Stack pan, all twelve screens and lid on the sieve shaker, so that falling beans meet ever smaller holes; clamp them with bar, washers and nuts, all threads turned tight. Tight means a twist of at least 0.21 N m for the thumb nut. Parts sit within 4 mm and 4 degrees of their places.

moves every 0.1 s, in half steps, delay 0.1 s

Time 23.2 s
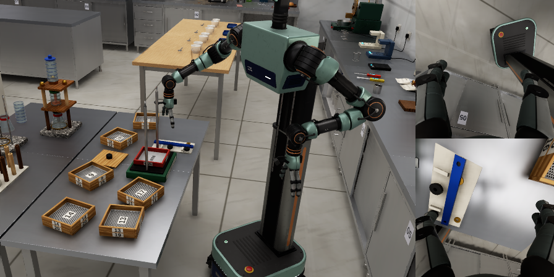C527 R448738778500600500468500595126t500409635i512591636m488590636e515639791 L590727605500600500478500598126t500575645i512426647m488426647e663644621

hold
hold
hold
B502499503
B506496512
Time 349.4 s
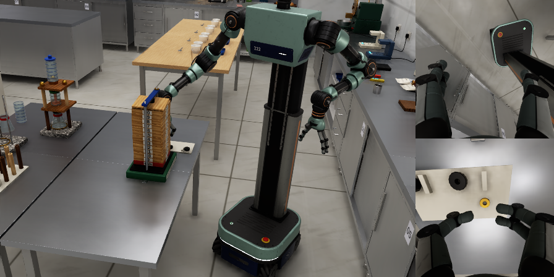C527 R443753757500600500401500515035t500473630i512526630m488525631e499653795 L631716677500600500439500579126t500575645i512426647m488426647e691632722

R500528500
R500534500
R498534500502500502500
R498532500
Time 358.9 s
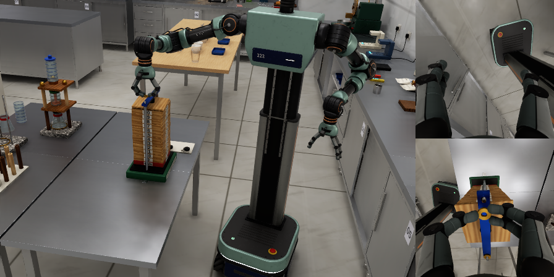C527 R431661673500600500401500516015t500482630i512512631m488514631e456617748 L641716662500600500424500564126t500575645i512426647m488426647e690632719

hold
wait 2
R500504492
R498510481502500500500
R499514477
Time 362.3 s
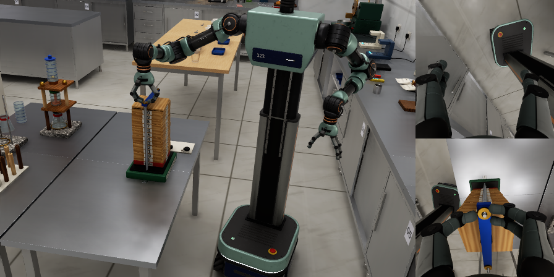C527 R430666669500600500401500516021t500478630i512515631m488517631e460627740 L641716662500600500424500564126t500575645i512426647m488426647e690632719

R531454507500488500500t500495500
R553474510500480500500m500505500
R574494510500472500500
R587504513500468500500t500500499
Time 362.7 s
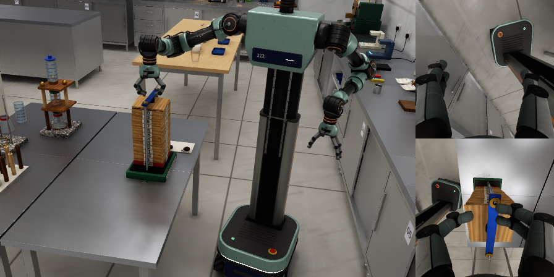C527 R438659670499600499400499505035t500473630i512525631m488525631e457621744 L641716662500600500424500564126t500575645i512426647m488426647e690632719

R594508512500466498500
R595508513500464498500
R594510512500464498500
R590512511500466500500
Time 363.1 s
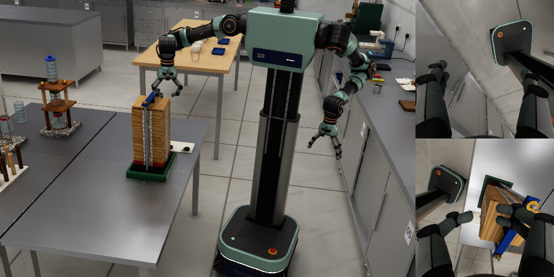C527 R457661673499600500402499479036t500473629i512525631m488526631e457616751 L641716662500600500424500564126t500575645i512426647m488426647e690632719

R582518510500468500500
R562534507500476498500
R538550506500486498500
R520556504500492498500
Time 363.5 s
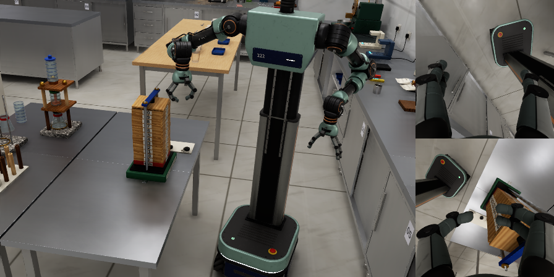C527 R472667675500600499408500460036t500473629i512525631m488526631e462626751 L641716662500600500424500564126t500575645i512426647m488426647e690632719

R508546502
R502526500
hold
hold
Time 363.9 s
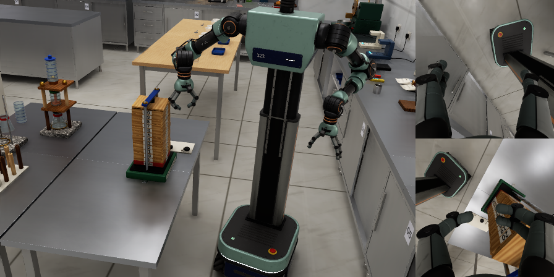C527 R474675675500600500409500458036t500473629i512525631m488526631e469636752 L641716662500600500424500564126t500575645i512426647m488426647e690632719

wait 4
R500498500
hold
hold
hold
B498501495
B491503481
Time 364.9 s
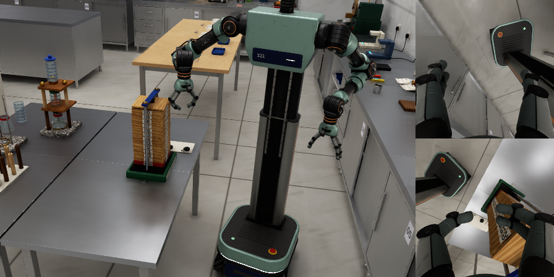C527 R474675675500600500409500458036t500473629i512525631m488526631e469635752 L641716662500600500424500565126t500575645i512426647m488426647e690632719

R502498500 B482506463
B474509449
B472510444
R507496508500500502500 B473509446
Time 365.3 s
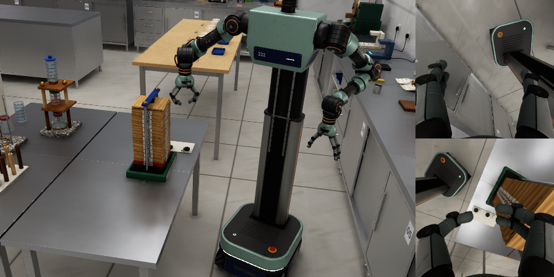C527 R475675694500600500405500469036t500473629i512525631m488526631e477635768 L640716662500600500431500573126t500575645i512426647m488426647e694632715

B480506459
B489503478
hold
hold
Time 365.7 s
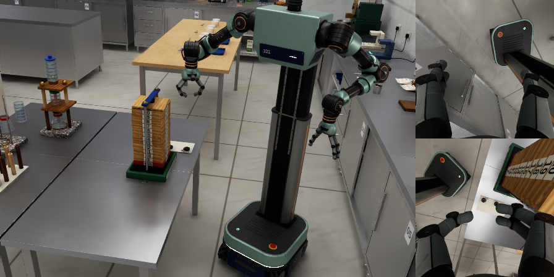C527 R480674713499600499402499479036t500473629i512525631m488526631e490636788 L640716664500600500439500579126t500575645i512426647m488426647e699632709

hold
hold
hold
hold
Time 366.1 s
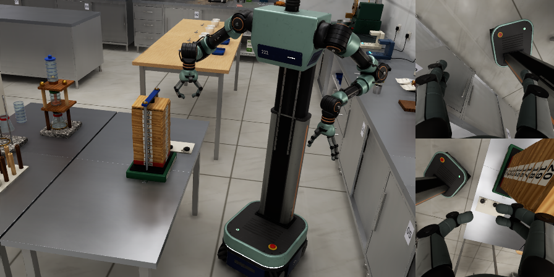C527 R478675711500600500402500478036t500473629i512525631m488526631e490636787 L639716663500600500439500579126t500575645i512426647m488426647e699632709

hold
hold
hold
R499520506500492500500t500497501i500504500m500503500
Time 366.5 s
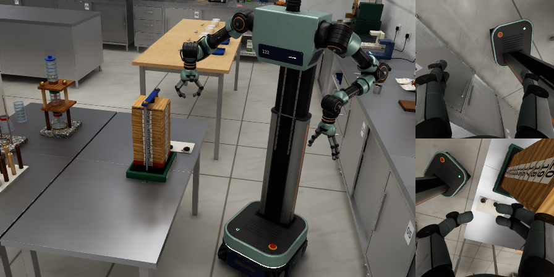C527 R479675711500600500402500478036t500473629i512525631m488526631e490636787 L639716663500600500439500579126t500575645i512426647m488426647e699632709

R500542516500482500500
R501564525500472498500t500497500m500503499
R499580531500466500500
R501590533500464500500
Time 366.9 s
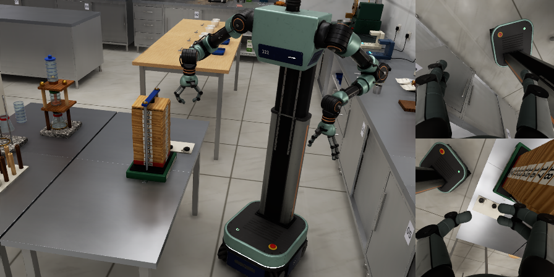C527 R478685715500600500407500464042t500470630i512529631m488528631e492636791 L639716663500600500439500579126t500575645i512426647m488426647e699632709

R499592534500462500500
R499590533500462500500
R499592533500462500500
R499594534500462500500
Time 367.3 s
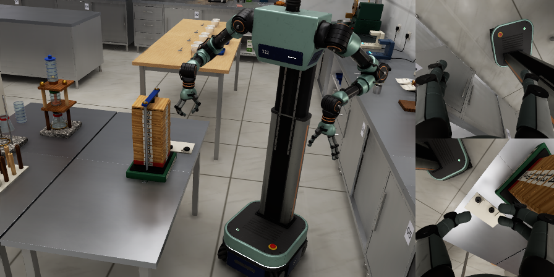C527 R478705722501600500420501440042t500470629i512529631m488529630e501639797 L639716663500600500439500579126t500575645i512426647m488426647e699632709

R499592534500462502500
R499592533500460502500
R499592533500460500500
R497592532500462500500
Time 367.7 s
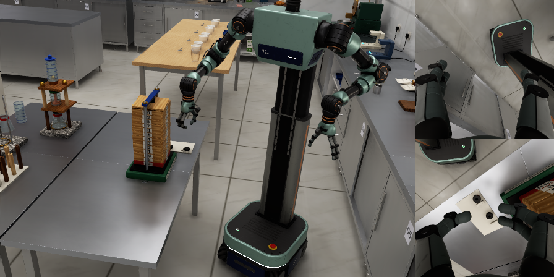C527 R477725729500600500440500420043t500470629i512529631m488529630e512646797 L639716663500600500439500579126t500575645i512426647m488426647e699632709

R499594533500462500500
R499590533500462502500
R497582530500464502500
R499564522500472500500
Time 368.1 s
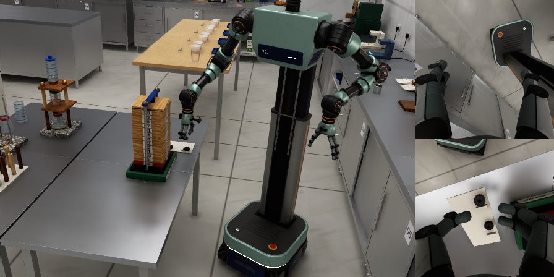C527 R477745736500600500464500407043t500470629i512529631m488529630e520652794 L639716663500600500439500579126t500575645i512426647m488426647e699632709

R499546516500480500500
R498524508500490502500
hold
hold
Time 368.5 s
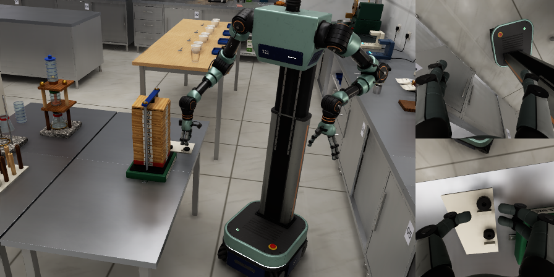C527 R476753739500600500476500403043t500470629i512529631m488529630e522655790 L639716663500600500439500579126t500575645i512426647m488426647e699632709

hold
hold
R500516500
R502534500
R502542498
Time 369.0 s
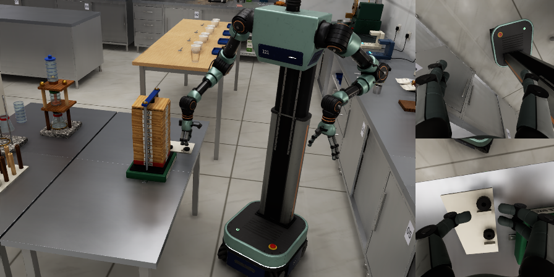C527 R476754739500600500475500403043t500470629i512529631m488529630e523655789 L639716663500600500439500579126t500575645i512426647m488426647e699632709

R500538498
R500530498
R500522500
R500516500
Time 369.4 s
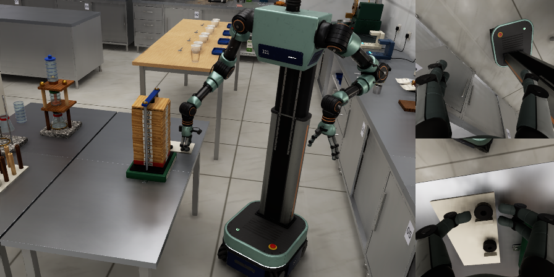C527 R477763739500600500475500403043t500470629i512529631m488529630e524659784 L639716663500600500439500579126t500575645i512426647m488426647e699632709

R500510500
hold
hold
R500500500
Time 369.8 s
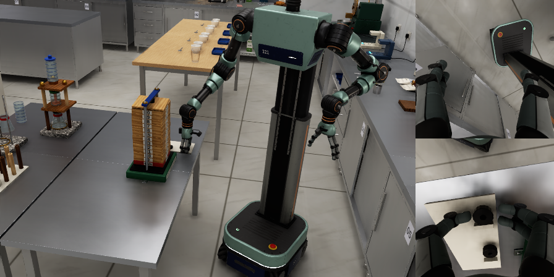C527 R477765739500600500475500403043t500470629i512529631m488529630e524660782 L639716663500600500439500579126t500575645i512426647m488426647e699632709

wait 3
Rt500507500i500495499m500495500
hold
Ri500495500
Ri500495500m500495500
Ri500495500m500495500
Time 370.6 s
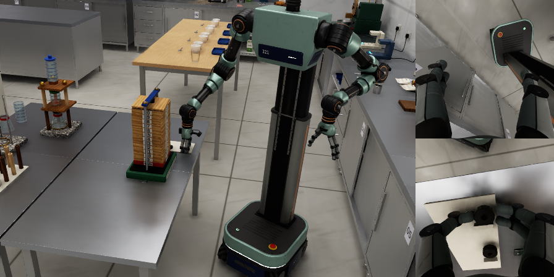C527 R477765739500600500475500403032t500476629i512525630m488525630e524660782 L639716663500600500439500579126t500575645i512426647m488426647e699632709

Rt500501500i500495500
Rt500502500i500495500m500495500
Rt500503500i500495500m500495500
Rt500499500i500495500m500500501
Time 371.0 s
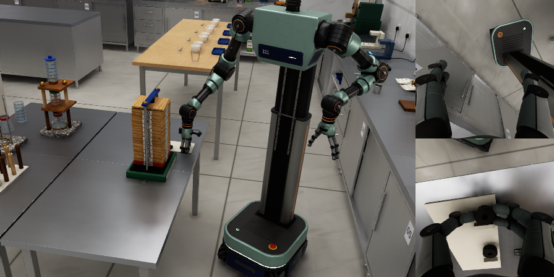C527 R477765739500600500475500403026t500477630i512520631m488520630e524660782 L639716663500600500439500579126t500575645i512426647m488426647e699632709

Rt500501499i500499499m500500499
Rt500504497i500498498m500498498
Rm500497498
R500486500t500503499i500499499m500499499
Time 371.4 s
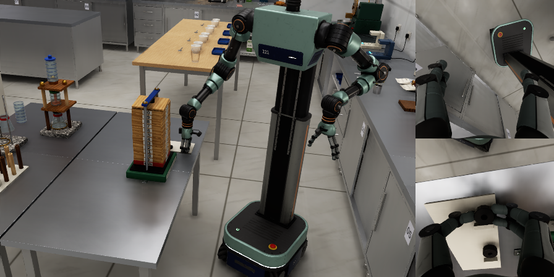C527 R477765739500600500475500403025t500477629i512518630m488519630e524660782 L639716663500600500439500579126t500575645i512426647m488426647e699632709

R500464500500498500500m500498500
R489440502500492500500t500503499i500498499
R472422506500484500500i500497499m500497499
R453416508500474498500
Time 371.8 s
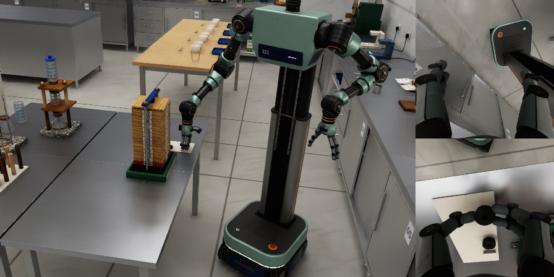C527 R476758739500600500478500403024t500478629i512518630m488519630e523657787 L639716663500600500439500579126t500575645i512426647m488426647e699632709

R443424510500466498500t500504498m500496498
R436430511500464500500i500496498
R436430513500462500500t500506498i500495498m500495498
R438430513500462500500m500495499
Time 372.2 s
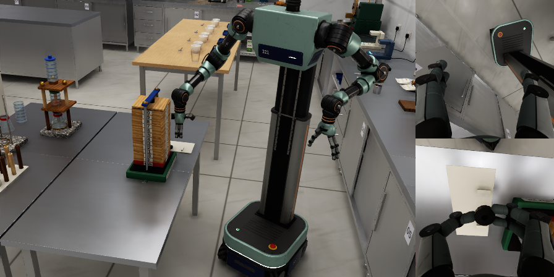C527 R464742741500600500500500400023t500478629i512518630m488519630e511648794 L639716663500600500439500579126t500575645i512426647m488426647e699632709

R436430513500462500500
R438432511500464500500
R436432511500464500500
R436432511500462500500
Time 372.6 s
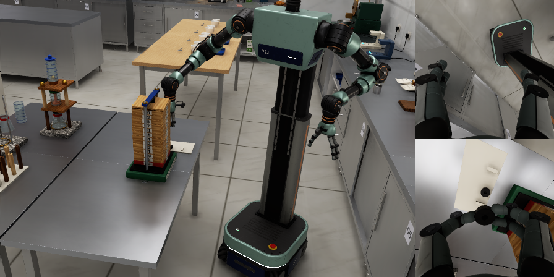C527 R451728744500600500527500404023t500478629i512518630m488519630e498636798 L639716663500600500439500579126t500575645i512426647m488426647e699632709

R438432511500462500500
R438430513500464500500
R436428513500464500500
R438430511500464500500
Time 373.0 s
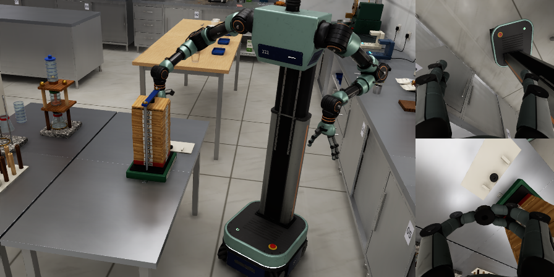C527 R437713747500600500553500415023t500478629i512518630m488519631e488622798 L639716663500600500439500579126t500575645i512426647m488426647e699632709

R438432511500462500500
R438430513500462500500
R438430513500462500500
R438432511502462500500
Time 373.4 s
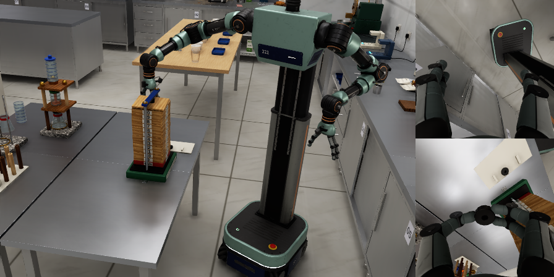C527 R423699749500600500574500432023t500478629i512518630m488519631e481613796 L639716663500600500439500579126t500575645i512426647m488426647e699632709

R438430511502462500500
R440432511500464500500
R440432511500464502500t500506498m500494497
R449442509500468502500
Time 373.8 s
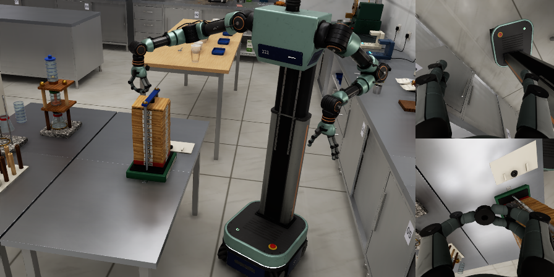C527 R410684752501600500589499455023t500478629i512518630m488519631e478614790 L639716663500600500439500579126t500575645i512426647m488426647e699632709

R464456506502476500500
R476470505502484500500
hold
hold
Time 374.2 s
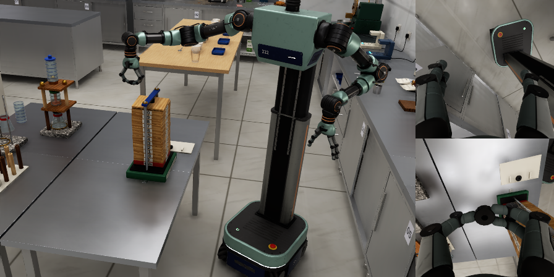C527 R401675753501600500596499472023t500478629i512518630m488518630e475616782 L639716663500600500439500579126t500575645i512426647m488426647e699632709

hold
hold
hold
hold
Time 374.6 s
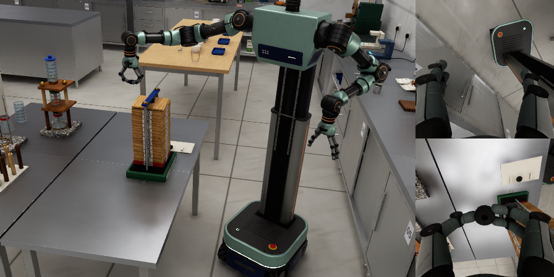C527 R401675753500600500596500472023t500478629i512518630m488518630e475616782 L639716663500600500439500579126t500575645i512426647m488426647e699632709

hold
hold
R504496499
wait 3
B497500502
B489499509
